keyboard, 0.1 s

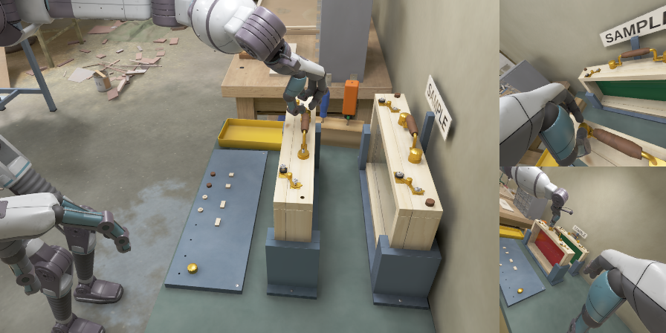R -281 436 360, 27 96 11, 90 -29 33, 119, tips 21 -14 152, 30 130 154, 6 130 155. L 109 507 863, 0 100 0, -78 0 -63, 3, tips 24 -41 134, 27 -75 136, 8 -54 93. Base. Camera 783, -4 62 79, 100 6 0

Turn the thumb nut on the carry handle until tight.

L> f2
